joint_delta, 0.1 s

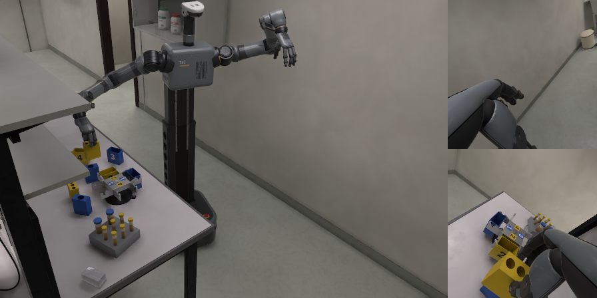R joints -42 44 48 105 86 -71 -45, 261 -627 231, 1 0 -100, 98 21 1, 34, tips 17 20 123, 26 71 125, 6 70 125, -14 43 56. L joints 54 93 -9 114 93 -96 39, 504 337 659, 0 0 -100, -100 0 0, 96, tips 17 13 122, 29 -106 123, 6 -107 125, -18 -107 121. Torso joints 916. Base. Camera 1995 -778 1238, -75 41 -53, 44 89 6

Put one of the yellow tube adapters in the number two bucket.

R551539440513469518559485t501514497i499493499m500493498r500499500 L500501501499501500499500 B500500500
